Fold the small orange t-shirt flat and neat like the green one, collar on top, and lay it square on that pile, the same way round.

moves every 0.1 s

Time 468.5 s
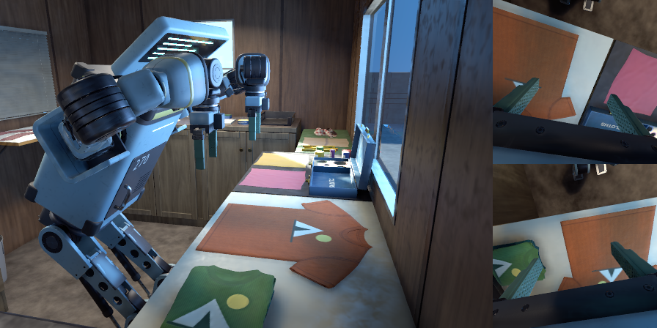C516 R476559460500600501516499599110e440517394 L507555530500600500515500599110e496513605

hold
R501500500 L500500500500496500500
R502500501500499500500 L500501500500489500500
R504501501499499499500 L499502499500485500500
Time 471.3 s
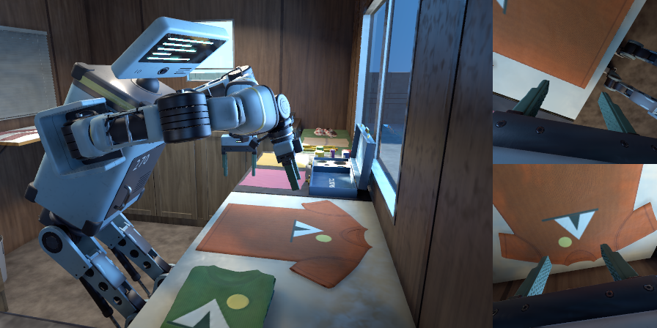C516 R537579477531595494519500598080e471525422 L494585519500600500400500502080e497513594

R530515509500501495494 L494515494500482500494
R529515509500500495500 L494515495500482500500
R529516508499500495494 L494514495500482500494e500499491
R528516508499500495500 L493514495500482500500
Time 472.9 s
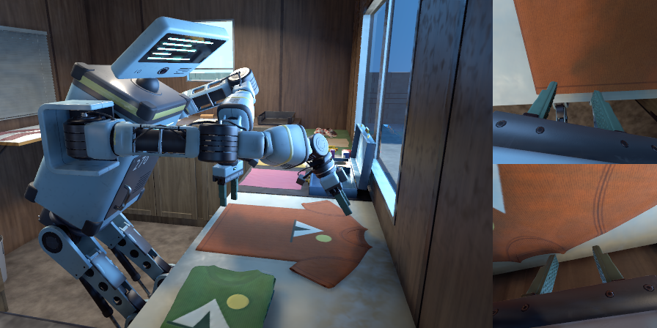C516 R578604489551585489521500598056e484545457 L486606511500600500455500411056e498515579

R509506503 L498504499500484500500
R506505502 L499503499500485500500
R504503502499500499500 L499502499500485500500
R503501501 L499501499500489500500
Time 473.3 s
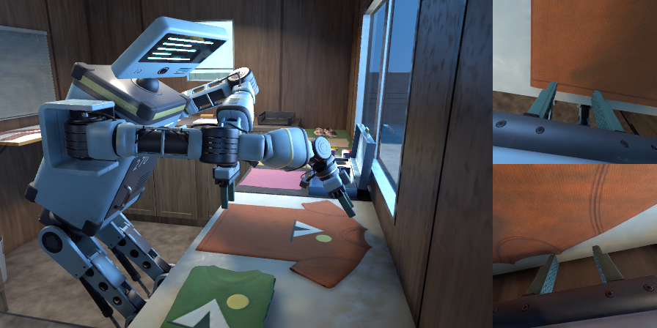C516 R581606490553584488521500598056e484548462 L485607511500600500477500403056e498515577

hold
hold
hold
R500502499 L500502500
R500504499 L500505500
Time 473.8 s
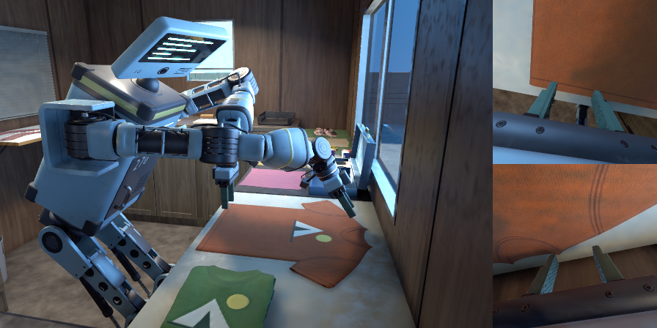C516 R581606490553584488521500598056e484548463 L485607511500600500478500402056e498515577

R501508499 L499508500
R501510499 L499510500
R500511499 L499511499
R500510499 L499511499
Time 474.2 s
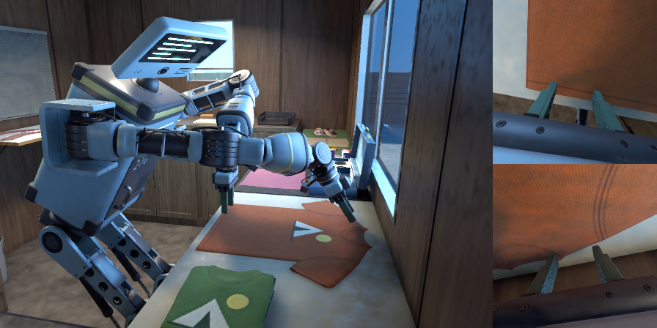C516 R581610489553584488521500598056e484551463 L485612510500600500478500402056e498518576

R501508499 L499509500
R501506500 L499506500
R500503500
hold
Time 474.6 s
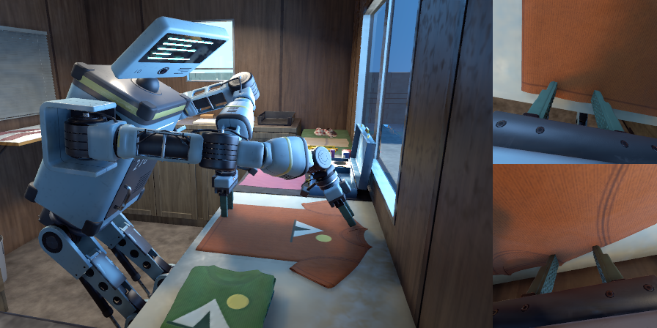C516 R582613489553584488521500598056e484552464 L484614510500600500478500402056e499519575

hold
hold
R500502500 L500502500
R500503500 L500503500
hold
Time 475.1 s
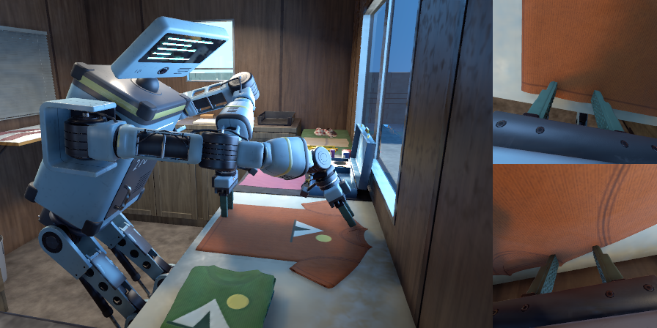C516 R582613489553584488521500598056e484552464 L484614510500600500478500402056e499519575

hold
R500503500501500500494 L500503500500500500494
hold
hold
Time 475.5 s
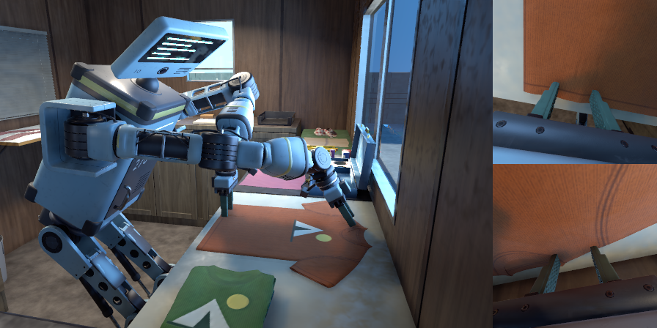C516 R582613489554584489521500598050e484552464 L484614510500600500478500402050e499519575

hold
R500503500500500501494 L500503500500500500494
hold
hold
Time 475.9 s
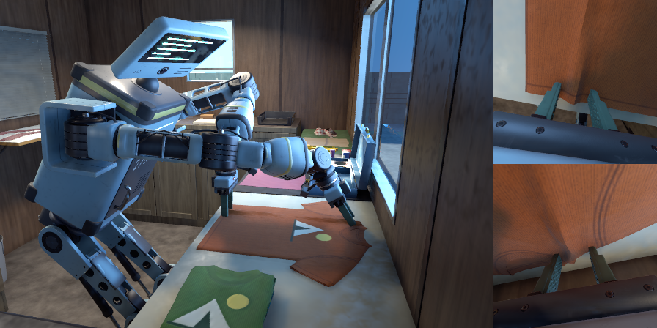C516 R582613488553584488521500598044e484552464 L484614510500600500478500402044e498519575

hold
R500503501500500500494 L500503501500500500494
hold
hold
hold
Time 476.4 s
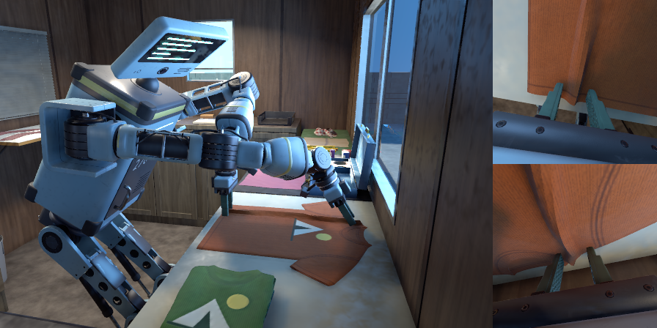C516 R582613489554584488521500598038e484552464 L484614510501600500478500402038e498519575

R500503500500500501494 L500503501500500500494
hold
hold
L500503500
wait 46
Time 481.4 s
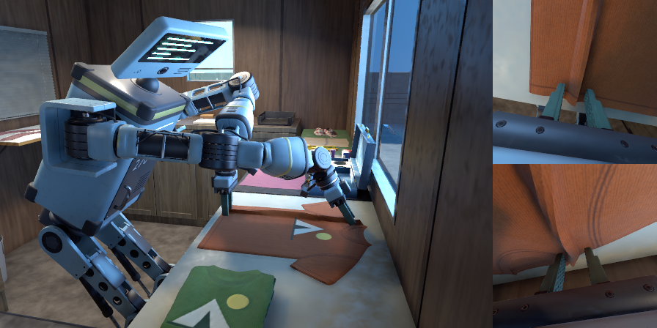C516 R582613489553584488521500598032e484552465 L484614510501600500478500402032e498519575

R500503500500500500494 L500503500500500501493
hold
hold
hold
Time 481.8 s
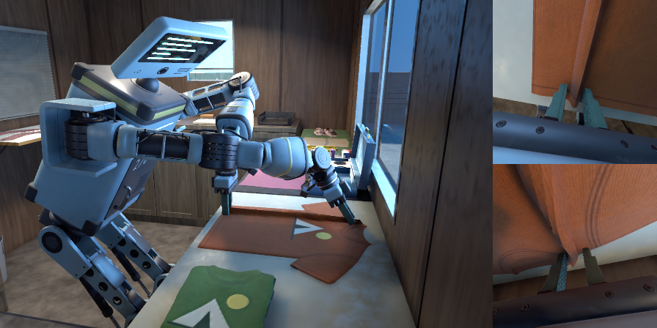C516 R582613489554584488521500598026e484552464 L484614510500600500478500402025e499519575

R500503500501500501493 L500503501500500500494
hold
R500503500500500500500
hold
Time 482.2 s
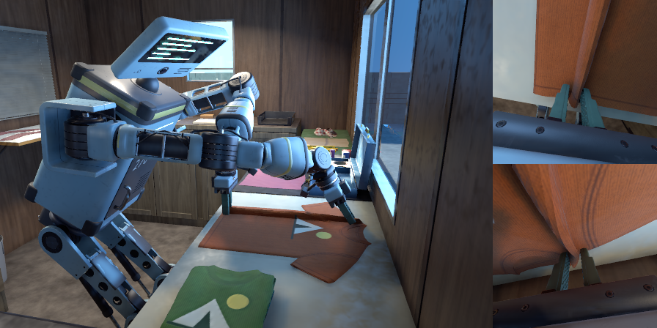C516 R582613489554584489521500598019e484552464 L484614510500600499479500402020e499519575

R500503500500500500494 L500503500501500500494
hold
R500503500500500501500
hold
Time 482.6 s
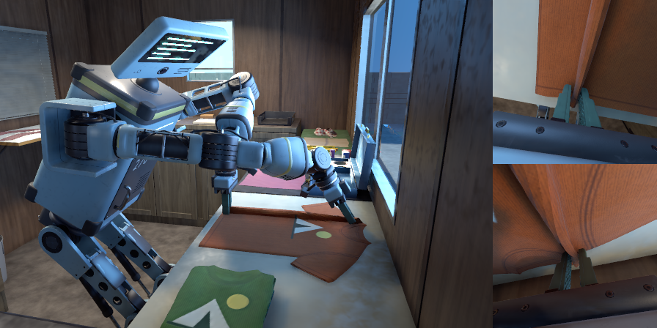C516 R582613489554584488521500598014e484552464 L484614510500600500479500402014e498519574

R500503500500500501495 L500503501500500500495
hold
L500503501500500501497
hold
